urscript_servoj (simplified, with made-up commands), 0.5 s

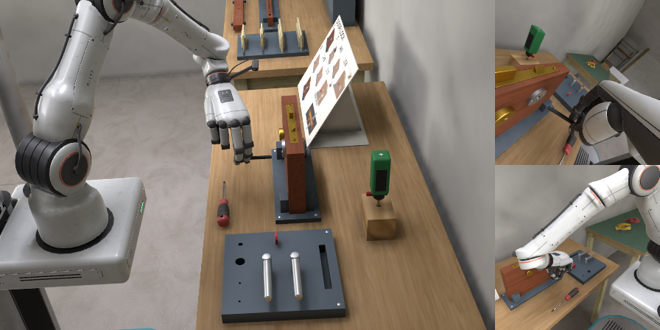R joints -57 34 100 -64 101 116, 424 298 156, 3 -18 -98, 25 -95 18, 2, tips 22 54 176, 33 78 177, 8 76 178, -14 60 80, -31 59 72. Torso joints 567. Base. Camera 504 -978 1021, -4 82 -57, 100 0 -8
servoj([-0.9931, 0.6012, 1.7374, -1.1149, 1.7654, 2.0196])
rq_move(251)
set_thumb([0.022, 0.054, 0.176])
set_index([0.033, 0.078, 0.177])
set_middle([0.008, 0.076, 0.178])
set_ring([-0.014, 0.060, 0.080])
set_little([-0.031, 0.059, 0.072])
set_torso([0.567])
set_base([0.000, 0.000, 0.0000])

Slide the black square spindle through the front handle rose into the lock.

servoj([-0.9602, 0.5605, 1.7238, -0.9585, 1.6500, 2.2893])
rq_move(255)
set_thumb([0.023, 0.079, 0.167])
set_index([0.031, 0.066, 0.173])
set_middle([0.007, 0.063, 0.171])
set_ring([-0.014, 0.060, 0.079])
set_little([-0.030, 0.059, 0.072])
set_base([0.000, 0.000, -0.0001])
